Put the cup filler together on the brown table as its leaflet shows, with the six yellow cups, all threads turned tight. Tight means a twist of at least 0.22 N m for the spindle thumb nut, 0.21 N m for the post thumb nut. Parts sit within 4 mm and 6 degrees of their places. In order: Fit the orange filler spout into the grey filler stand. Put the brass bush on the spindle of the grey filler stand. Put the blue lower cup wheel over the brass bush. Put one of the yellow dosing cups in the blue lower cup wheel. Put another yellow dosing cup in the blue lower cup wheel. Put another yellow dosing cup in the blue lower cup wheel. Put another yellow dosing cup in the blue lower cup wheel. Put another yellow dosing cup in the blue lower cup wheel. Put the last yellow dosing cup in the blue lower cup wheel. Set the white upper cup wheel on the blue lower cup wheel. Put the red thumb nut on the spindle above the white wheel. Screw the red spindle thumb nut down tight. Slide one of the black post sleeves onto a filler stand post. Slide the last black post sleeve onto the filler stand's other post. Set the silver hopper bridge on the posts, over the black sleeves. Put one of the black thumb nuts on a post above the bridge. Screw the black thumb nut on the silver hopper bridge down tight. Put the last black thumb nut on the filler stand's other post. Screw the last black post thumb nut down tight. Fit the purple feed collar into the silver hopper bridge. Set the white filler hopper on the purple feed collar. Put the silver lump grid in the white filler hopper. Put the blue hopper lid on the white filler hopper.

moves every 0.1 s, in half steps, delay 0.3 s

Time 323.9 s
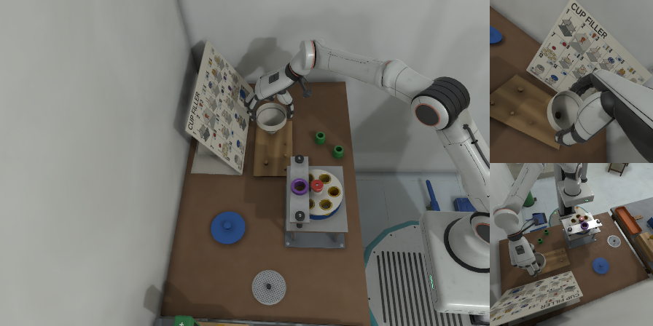C557 R496766473500600500400500507108t522501676i534631678m509631678r486557594l470555585e595679399

Rr500500496l501501497
Rr500500496l501501497
Rr500501496l500501497
R502496498
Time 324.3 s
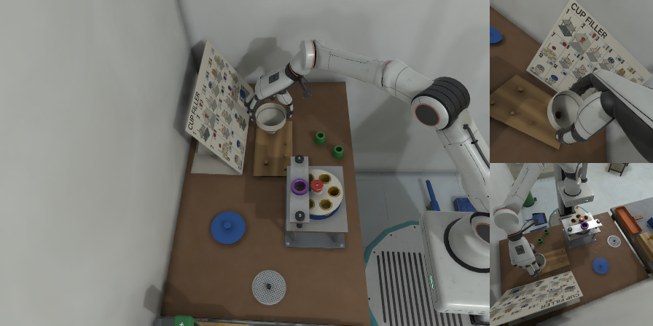C557 R496766473500600500400500507105t522505677i534632679m508631678r486557589l470557580e595679399

R500480498r499501496l500501497
R500462498
R502444496r499501497l500501497
R503432492
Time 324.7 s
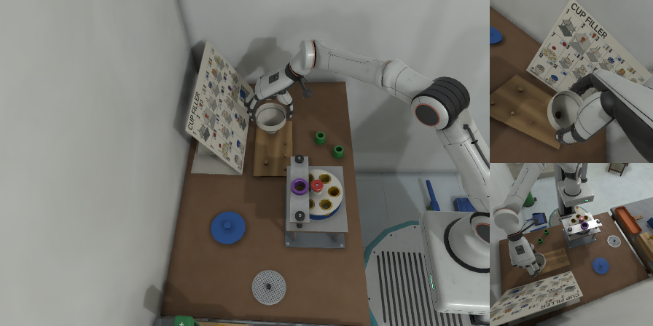C557 R496766473500600500400500507105t522504677i534631679m508631678r487558584l470558576e595679399

R504416482r500502498
R507408467
R511410449
R515418433
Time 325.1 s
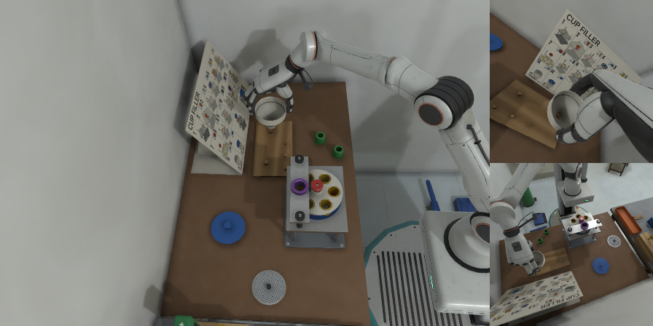C557 R496755473500600500400500508105t522504677i534631679m508631678r486559581l469559573e596677398

R518430421
R521438414
R521446408
R521450406
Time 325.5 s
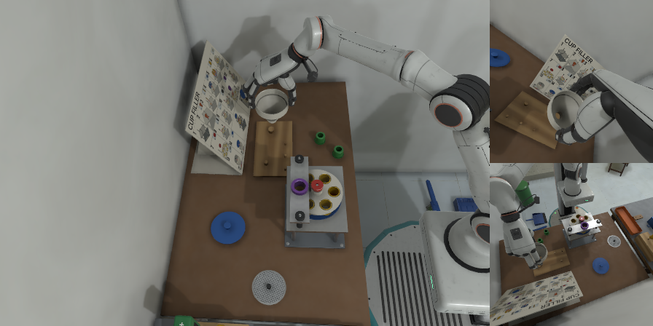C557 R498737463500600500400500508105t522504677i534631679m508631678r486560580l469559572e601668389

R522454404
R522456402
R524460404
R524464400
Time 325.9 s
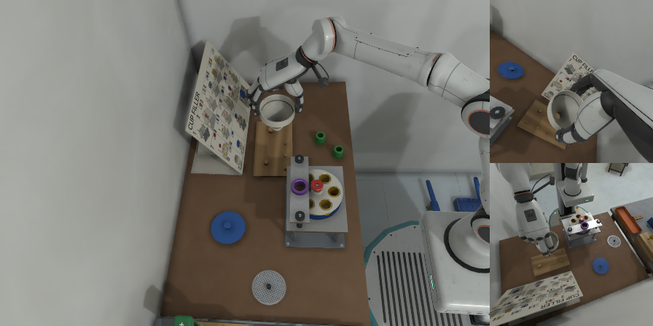C557 R502725444499600501400499508105t522504677i534631679m508631678r486560580l469559572e611658375

R524466398
R522468400
R522472398
R522478398
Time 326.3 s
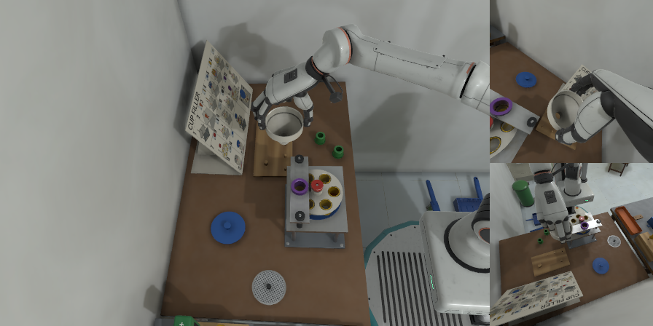C557 R506717422499600501400499508105t522504677i534631679m508631678r486560580l469559572e622652362

R522488402
R521500412
R514516437
R508524465
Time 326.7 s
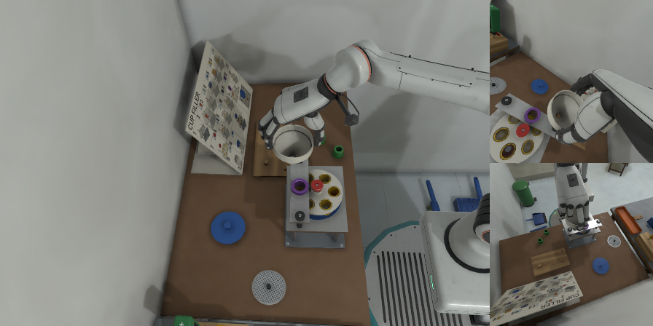C557 R511711400499600501400499508105t522504677i534631679m508631678r486560580l469559572e634649352

R503518486
R502506496
R502500500498500500500
hold
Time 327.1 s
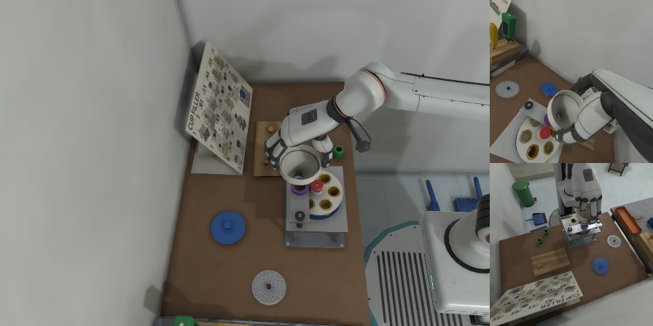C557 R514714386500600501400500508105t522504677i534631679m508631678r486560580l469559572e642649348

hold
hold
R502498502
R502500502
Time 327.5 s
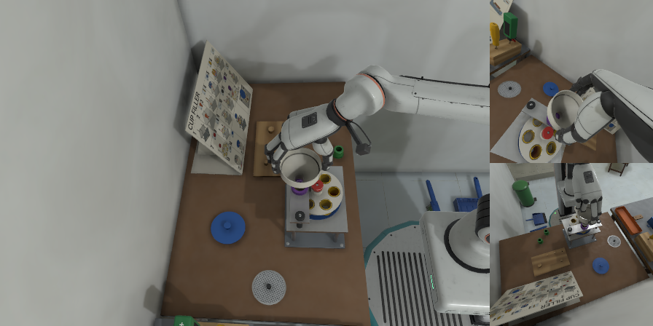C557 R514715385500600500400500508105t522504677i534631679m508631678r486560580l469559572e642649348

R500500502
hold
hold
R502498500
R502500500
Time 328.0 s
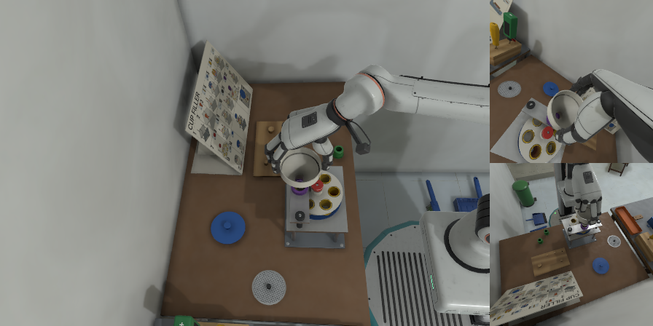C557 R514715386500600500400500508105t522504677i534631679m508631678r486560580l469559572e642649348

R504506500498500500500
R504510500496500500500
R502508502
R502506502
R502504500
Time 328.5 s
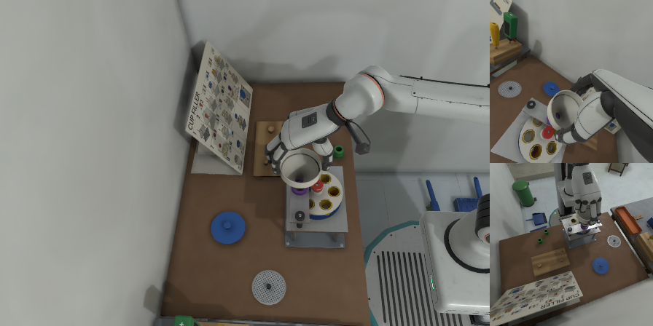C557 R514716386500600499400500508105t522504677i534631679m508631678r486560580l469559572e642649348

R502504500
R500504500
R500504500
R502506500
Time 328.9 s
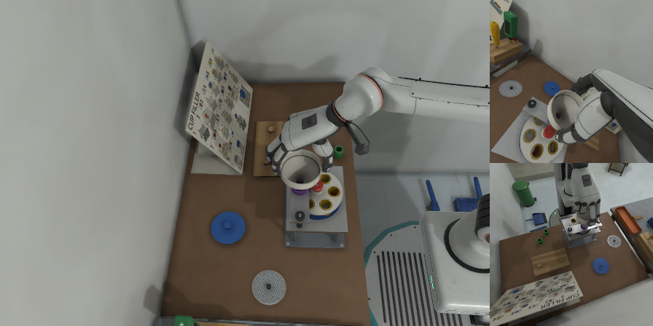C557 R514718386500600498400501508105t522504677i534631679m508631678r486560580l469559572e641649348

R502508500
R502510500
R502510500
R502510500
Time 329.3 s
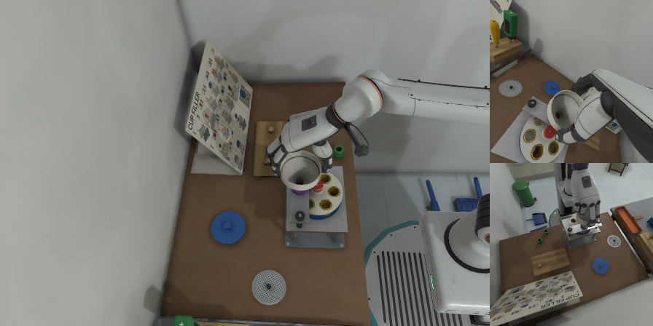C557 R514719386500600498400500508105t522504677i534631679m508631678r486560580l469559572e641649348

R500508500
R500506500
R502504500
R502502500
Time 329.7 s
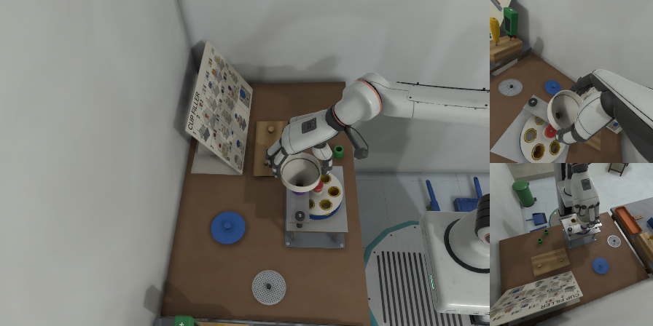C557 R514722386500600498400501508105t522504677i534631679m508631678r486560580l469559572e641649348

R502502500
hold
hold
hold
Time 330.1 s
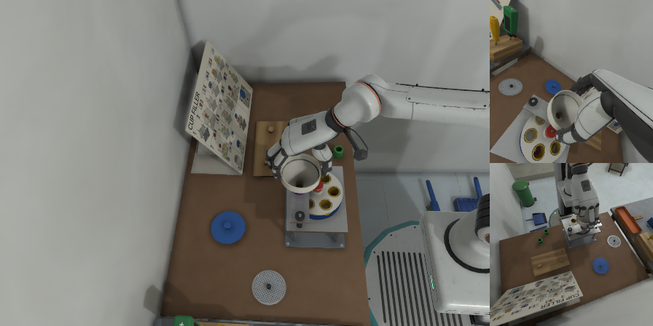C557 R514723386500600498400500508105t522504677i534631679m508631678r486560580l469559572e641649348

Rt500508500i500497500m500496500
Rt500501500i500499500m500499500
Rt500499500i500501500m500501500
Rt500499500i500502500m500502500
Rt500498500i500503500m500502500
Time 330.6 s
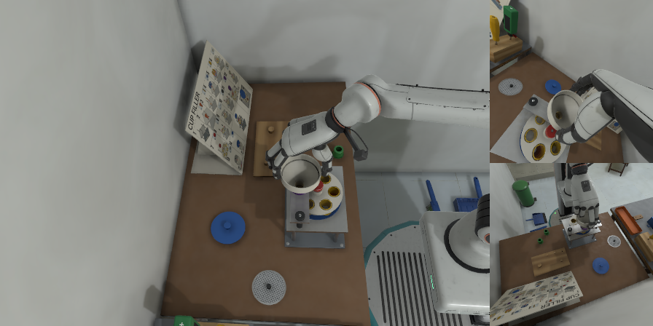C557 R514723386500600498400500508106t522504677i534631679m508631678r486560580l469559572e641649348

Rt500498500i500503500m500503500
Rt500494500i500505500m500505500r500500504l500498504
Rt500494500r500498505
Ri500501500r500496506l501498508
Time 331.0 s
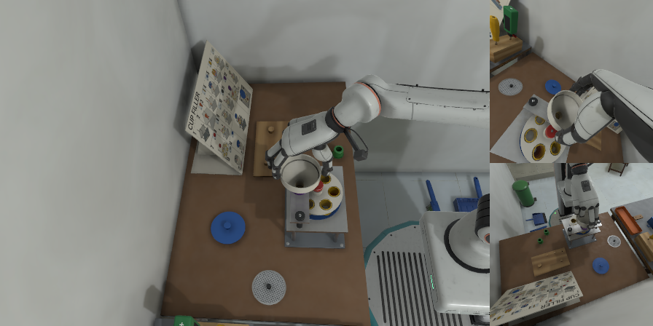C557 R514723386500600498400500508110t521502677i534634679m508633678r486560580l469559572e641649348

Rr500498508l501498506
R502488500t500506500i500496499m500494500r500500509l501499507
R500468500t500512500i500492499m500488500
R495450487t500511500i500490500m500488500
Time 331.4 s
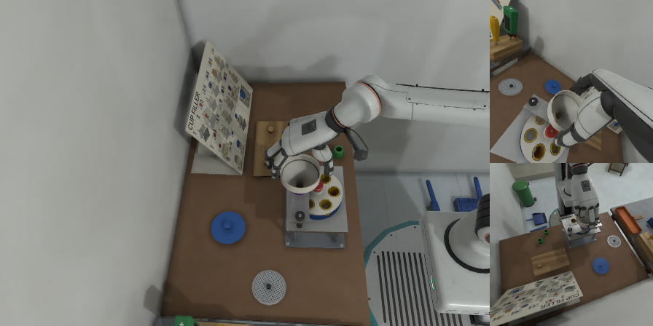C557 R514723386500600498400500508121t521495677i534638679m509638678r486557586l469557579e641649348

R487442467500502498500t500511500i500487500m500488500
R479464444t500511500i500487500m500504500
R473506427500504500500t500510500i500489500
R472542421500504500500t500509500i500488500
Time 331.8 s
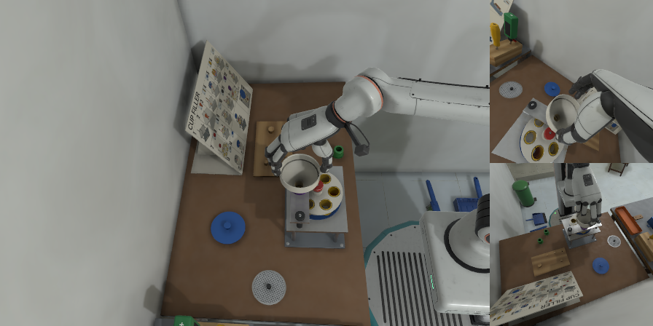C557 R513715384500600498400500508099t521507677i534628678m508626678r486557594l470556584e641649348

R472558421500504500500t500509500i500488500
R473564427500506502500t500509500i500488500
R475568429500506502500t500509500i500488500
R477570431498506502500t500509500i500488500
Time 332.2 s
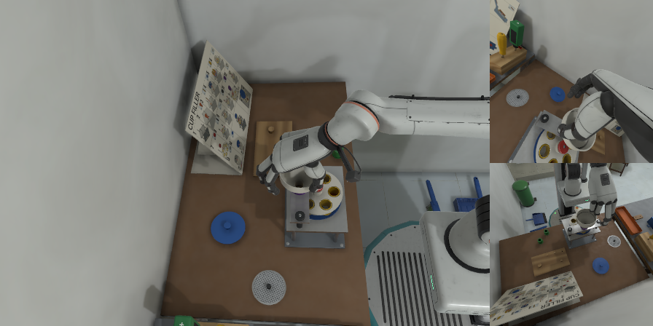C557 R507718369501600499401502511080t521519677i534611678m509631678r486557594l470556584e641649349

R476572433498506502500t500508500i500490500
R478574436500504502500t500509500
R478574438500504502500t500509500i500497500
R480576438500506502500t500500499i500498499m500497500
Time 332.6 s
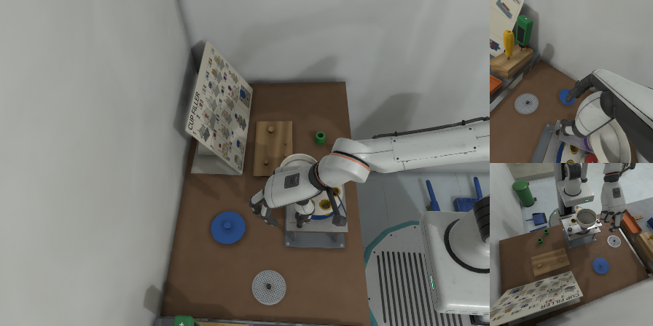C557 R502731355501600499401501516063t522529677i534597678m508631678r486557594l470556584e636649349

R480578440500506502500t500504498i499495499m500493500r500500497l500500498
R481580444500506502500t500502500i500501500m500495500r500499500l500499500
R483584450500506500500t500500501i500502501m500493500r500500501
R486586458t500499501m500489500
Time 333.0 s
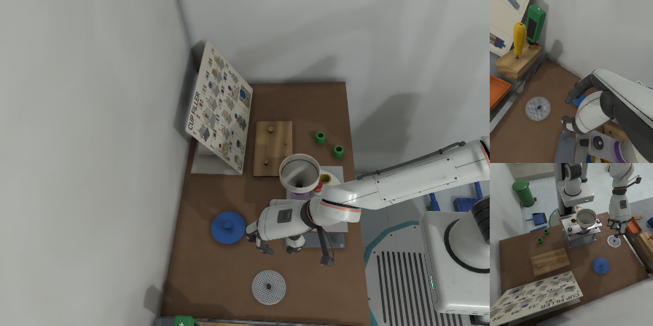C557 R496749340501600500402501520051t522537676i534590678m508629678r486557594l470556584e626650348

R489586469500504502500t500502500m501488500
R496576481m501488500
R501556492m500488500
R502534500m500488500
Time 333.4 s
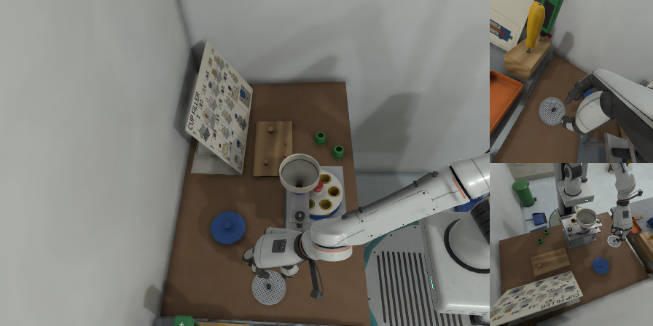C557 R491768329502600500403502524044t522539677i534591678m508617678r486557594l469555584e614653344

Rm500488500
R502500502m500488500
Rt500503499i500497499m500500499r500500499l501501500
Rt500510498i500495499m500500499r500500496l501501497
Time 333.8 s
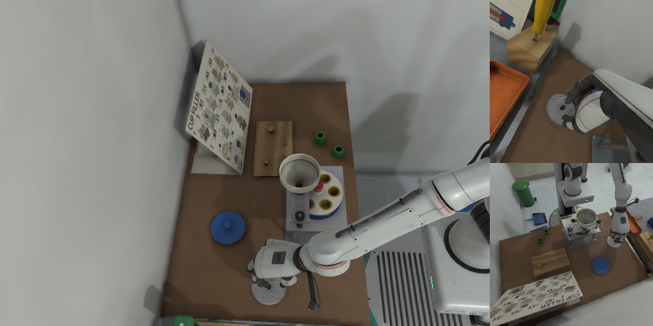C557 R491779327501600500403501525034t522541677i533591678m509602678r486557594l469555584e607655342

Rt500499500i500499500m500499500r499500500l501500500
Rt500501500i500499500m500494500r500500499l500500499
R502498502t500505499i499497499m500492499r500501496l500501497
Rt500497501i500503500m500498500r500500501l500500501
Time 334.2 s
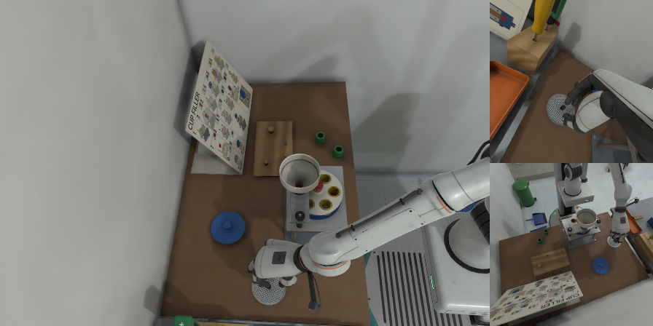C557 R491779327501600500403501525024t522547675i533588677m509597677r486557592l470556583e607655342

R502498502m500500501
R502498502i501504501r500500503
Rr500500501
hold
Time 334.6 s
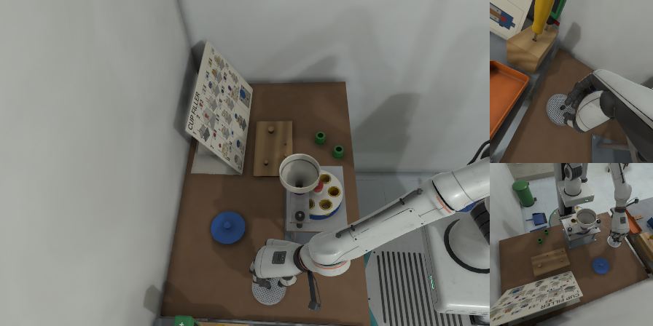C557 R491779327501600500403501525019t522548675i533587677m509590677r486558590l470556582e607655342

R498500502
R494504499
R492506499
R492504499
R494504501
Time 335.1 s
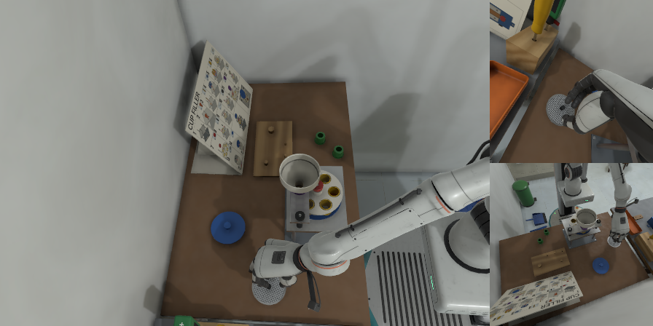C557 R490779327501600500403501525028t522542677i534591678m509591678r486557594l470555584e606655342

R498508502500502502500
R498508502
R498508500
R498508500
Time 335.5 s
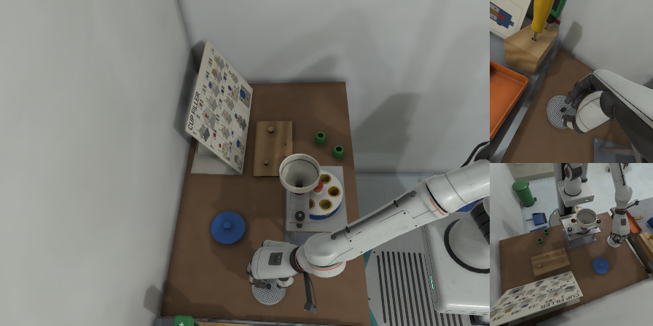C557 R488780327501600500403501525028t522542677i534591678m509591678r486557594l470555584e604656341

R498510500
R498508500
R500508500
R502508502
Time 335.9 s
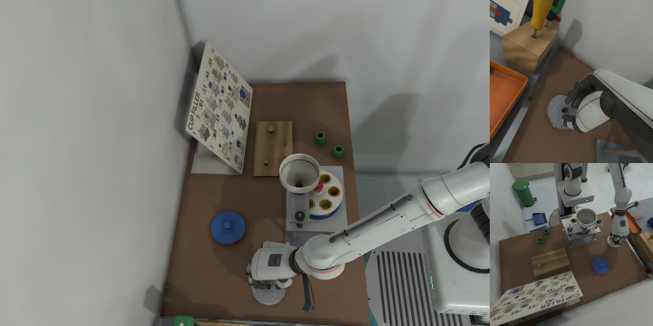C557 R487783327500600500403500526028t522542677i534591678m509591678r486557594l470555584e602657341

R502510502
R502508502t500502500i500499500m500499500
R502504500t500505499i499497499m500497499r500500499l500500499
R502502500t500503500i500497500m500498500r500500501l501500500
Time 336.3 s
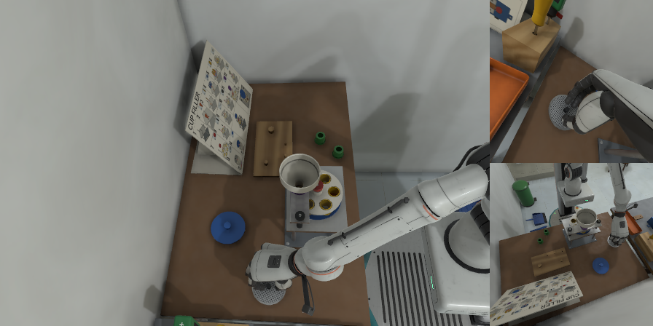C557 R487785327500600500403500525028t522542677i534591678m509591678r486557594l470555584e601658340

R502502502t500502500i500499500m500499500r499500500
R502502502t500506498i500497499m500497499r500500497l501501498
R502502502t500501500i500499500m500499500r500500499l500500501
R502502500t500498500r500500501l500500501
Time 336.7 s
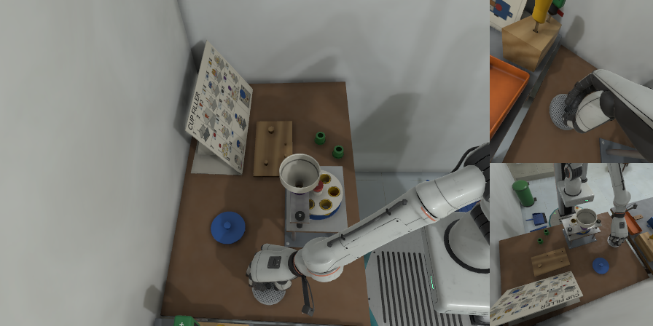C557 R487787327500600500403500525022t522545676i534589678m509589678r486557594l470555584e600659340

hold
R502498502t500497501
R502498502
Rt499498501
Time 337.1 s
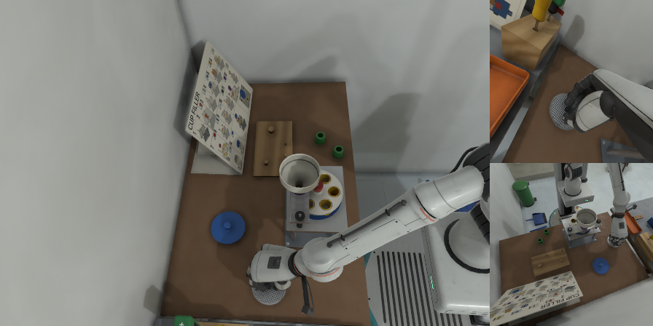C557 R487787327500600500403500525018t522548676i534587678m509588678r486557593l470555584e599659340

hold
hold
hold
R502498500
Rt500502500i500498500m500497500
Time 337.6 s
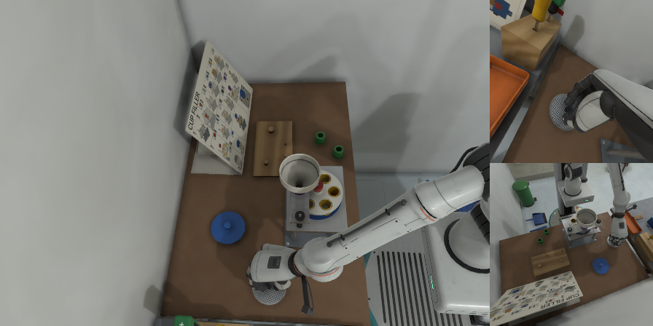C557 R487787327500600500403500525021t521545677i534587678m509588678r486557594l470556585e599659340

Rt500505500i500495500m500495500
R502498500t500506500m500495500
Rt500505500i500495500m500495500
Rt500505500i500499500m500495500
Rt500505500i500501500m500495500
Rt500505500m500501500
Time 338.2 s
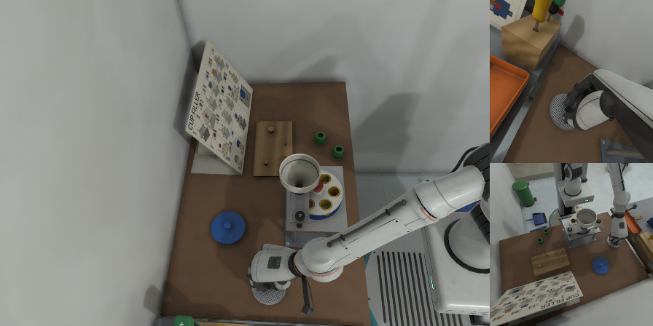C557 R487787327500600500403500525013t521549677i534584678m509583678r486557594l470556585e599659340

Rt500506500
Rt500504498i499497499m500496498r500500499l500500499
Rt500507497i499494498m499492497r500500496l501500496
Ri499493498m499491497
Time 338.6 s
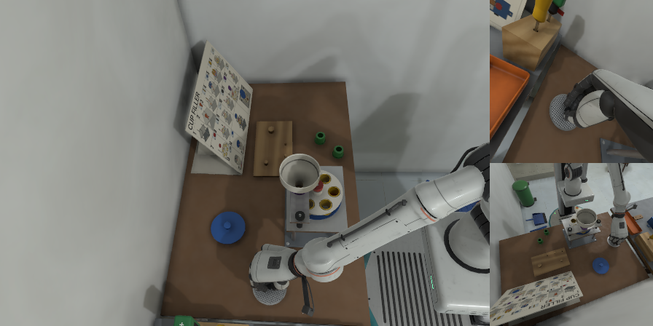C557 R487787327500600500403500525007t522554677i534583678m509580678r486557594l470556585e599659340

Ri499496499m500495499r500500496l501501496
Rt500507498i499496499m500499500r500500496l501501496
Rt500508498r500501496
Ri499495499m500499500r500501496l501501497
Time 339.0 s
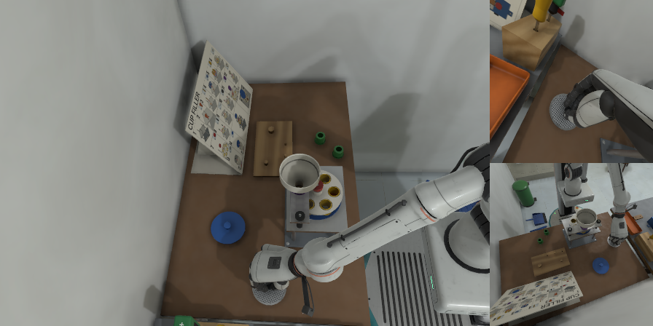C557 R487787327500600500403500525003t522555676i534582678m509578677r486557591l470556582e599659340

R502494500m500498499r500501496l500501497
R502474500
R502448502t500508497i499494498m500497499r500501496l500501497
R502424502500498500500
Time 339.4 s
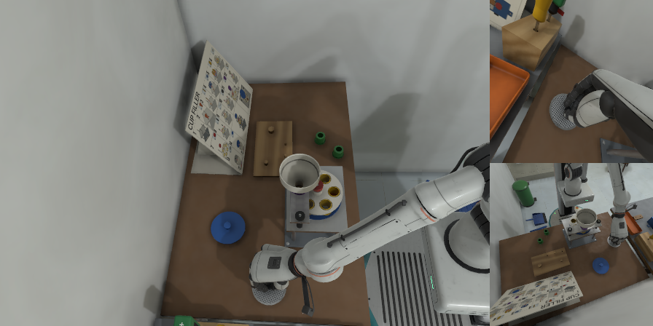C557 R487787327500600500403500525002t522556677i534582678m509576677r486557585l470557577e599659340

R502410504500496500500
R501400506498496500500t500511497i499493498m500497499r499502499l500501499
R503394506498496500500r499502499
R505392511500496498500t501513496m500496499r499502499
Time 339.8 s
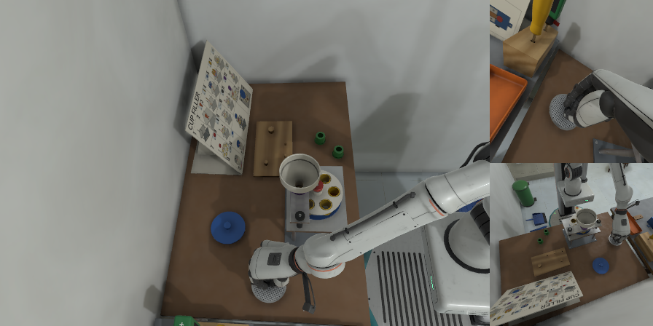C557 R487778327500600500403500525002t521556676i534582678m509576677r486558581l469558574e605656341

R507394513500494498500i498493498m500496498
R506396517500494498500r500501499
R510396523500494500500
R513398531500494500500
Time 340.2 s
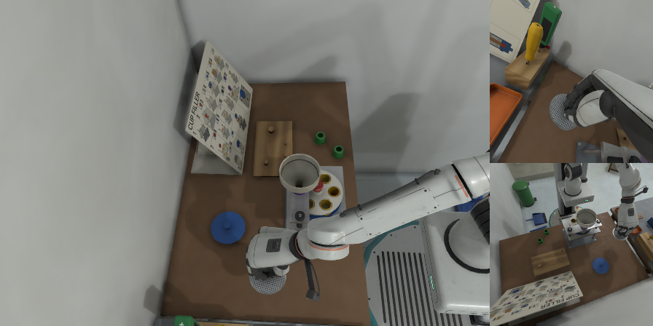C557 R488755328499600500403499522001t521556677i534581678m509576678r486560580l469559573e615652344

R518402540500494498500
R523410551500496498500
R528418563500496500500
R533436576500494500500i498491497
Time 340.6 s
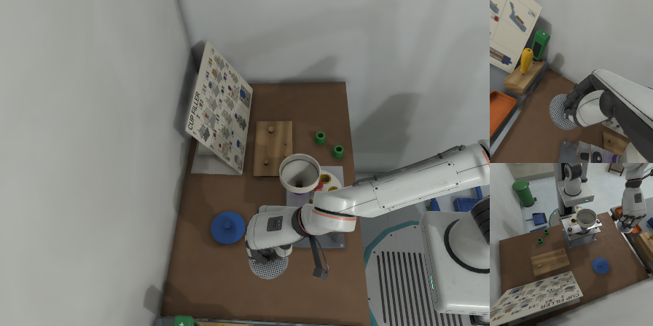C557 R489736332499600500402499518001t521557676i534582679m509576677r486561579l469560572e624650347

R538450584500494498500
R541468591500496498500
R543480595500496498500
R543492597500496498500
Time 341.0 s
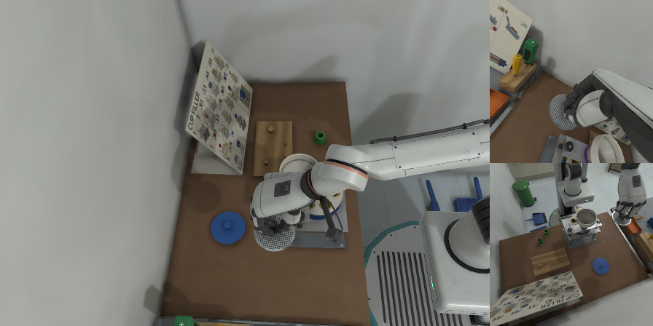C557 R496716346499600500401499514001t521557676i534582678m509576677r486561579l469559572e633649349

R543498597502496500500
R543504595502496500500
R540506586
R530512567
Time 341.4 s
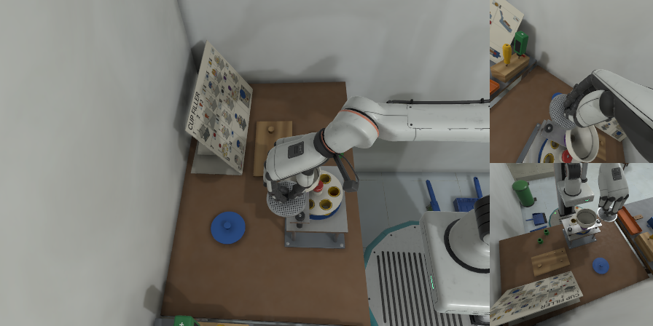C557 R505711365500600499400500510001t521557676i534581678m509576677r486561579l469559572e640649349

R520510544
R512506521
R505502507502500498500
Rt500508498i498493498m500499500
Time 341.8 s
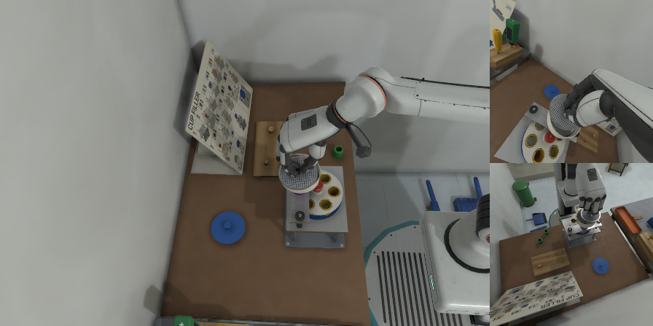C557 R513713383499600499400499508001t521557676i534581678m509576677r486561579l469559572e643649348

hold
hold
Ri499493497
hold
